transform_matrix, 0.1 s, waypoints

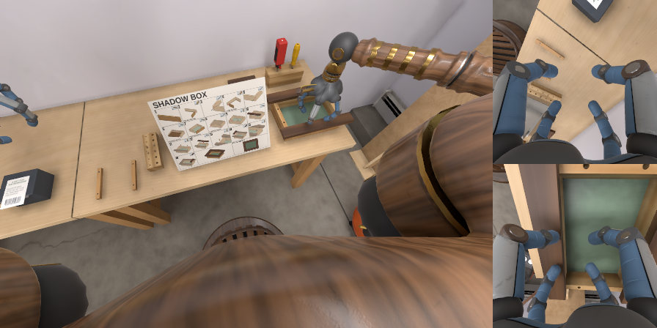R 540 -447 98, -5 0 -100, 72 -69 -4, 74, tips 0 -49 177, 45 0 177, 0 44 177, -53 -2 177. L 594 561 303, 0 0 -100, 16 99 0, 85, tips 0 53 179, 53 0 179, 1 -52 178, -52 0 178. Base. Camera 88 -13 744, 41 -11 -91, -26 -97 0
right matrix: 0.687 0.724 -0.052 0.540 0.725 -0.688 0.001 -0.447 -0.035 -0.038 -0.999 0.098; gripper: 0.074; thumb: 0.000 -0.049 0.177; index: 0.045 0.000 0.177; middle: 0.000 0.044 0.177; ring: -0.053 -0.002 0.177
left matrix: -0.987 0.160 0.000 0.594 0.160 0.987 -0.002 0.561 0.000 -0.002 -1.000 0.303; gripper: 0.085; thumb: 0.000 0.053 0.179; index: 0.053 0.000 0.179; middle: 0.001 -0.052 0.178; ring: -0.052 0.000 0.178
base: 0.000 0.000 0.000

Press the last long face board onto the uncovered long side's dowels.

right matrix: 0.695 0.719 0.003 0.539 0.719 -0.696 0.001 -0.447 0.003 0.001 -1.000 0.112; thumb: 0.000 -0.049 0.178; index: 0.046 0.000 0.177; middle: 0.000 0.046 0.177; ring: -0.046 0.000 0.177
left matrix: -0.986 0.164 -0.001 0.597 0.164 0.986 -0.003 0.559 0.000 -0.003 -1.000 0.303; gripper: 0.086; thumb: 0.000 0.053 0.178
base: 0.001 0.000 0.001
